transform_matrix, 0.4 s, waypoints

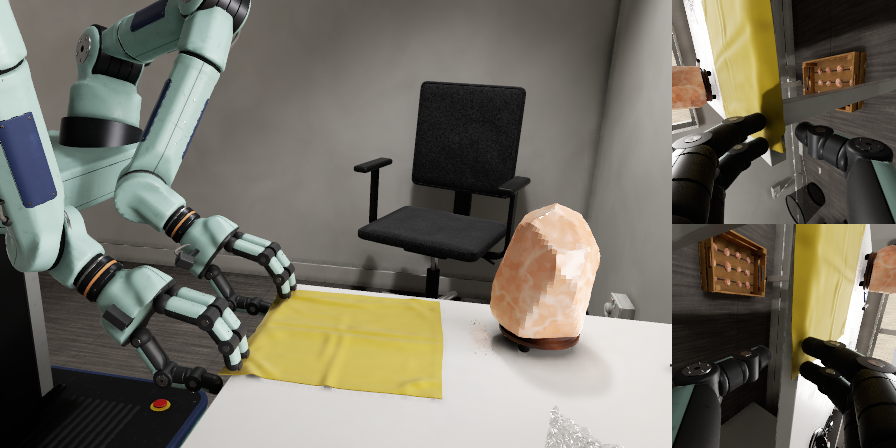R 554 -378 724, 82 3 -57, 57 2 82, 32, tips 0 -26 177, 15 29 178, -15 29 178. L 554 -150 723, 82 -3 -58, -58 2 -82, 30, tips 0 24 177, 15 -29 179, -15 -29 178. Camera 836 -1018 1138, -19 93 -30, 98 21 2
right matrix: -0.033 0.573 0.819 0.554 0.999 0.019 0.027 -0.378 0.000 0.819 -0.573 0.724; gripper: 0.032; thumb: 0.000 -0.026 0.177; index: 0.015 0.029 0.178; middle: -0.015 0.029 0.178
left matrix: -0.034 -0.575 0.817 0.554 -0.999 0.021 -0.027 -0.150 -0.002 -0.818 -0.576 0.723; gripper: 0.030; thumb: 0.000 0.024 0.177; index: 0.015 -0.029 0.179; middle: -0.015 -0.029 0.178

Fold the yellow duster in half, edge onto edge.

right matrix: -0.042 0.572 0.819 0.558 0.999 0.026 0.033 -0.377 -0.002 0.820 -0.573 0.730; gripper: 0.018; thumb: 0.000 -0.018 0.177; index: 0.015 0.021 0.178; middle: -0.015 0.020 0.178
left matrix: -0.041 -0.576 0.816 0.558 -0.999 0.026 -0.032 -0.149 -0.003 -0.817 -0.577 0.729; gripper: 0.015; thumb: 0.000 0.016 0.177; index: 0.015 -0.019 0.178; middle: -0.015 -0.020 0.179
